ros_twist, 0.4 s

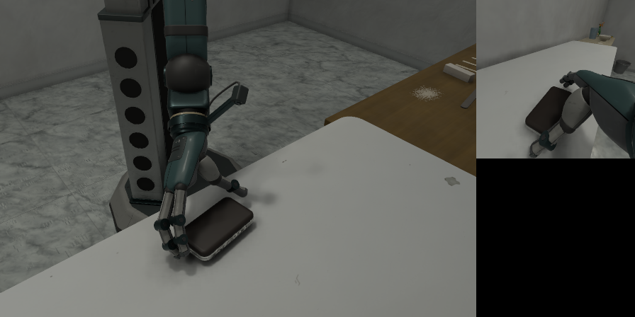R 221 -714 21, 54 -33 -78, -48 -87 3, 96, tips 15 -28 114, 21 121 114, 4 121 116. Camera 275 -1113 451, -5 79 -61, 100 8 3

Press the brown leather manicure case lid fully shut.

twist: {linear: {x: 0.001, y: 0.000, z: -0.008}, angular: {x: 0.00, y: 0.00, z: 0.00}}
gripper: {position: 0.096}
thumb: {thumb_x: 0.000, thumb_y: 0.000, thumb_z: 0.000}
index: {index_x: 0.000, index_y: 0.000, index_z: 0.000}
middle: {middle_x: 0.000, middle_y: 0.000, middle_z: 0.000}
